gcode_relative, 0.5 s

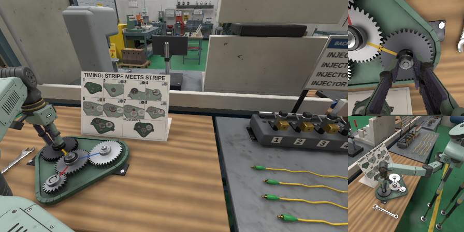R 550 568 81, 0 0 -100, 1 100 0, 27. Base. Camera 242 20 485, 80 18 -57, 22 -98 0

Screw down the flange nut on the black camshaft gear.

G91 G1 X0.3 Y-0.1 Z0.1 A0.0 B0.2 C1.0 S15.6
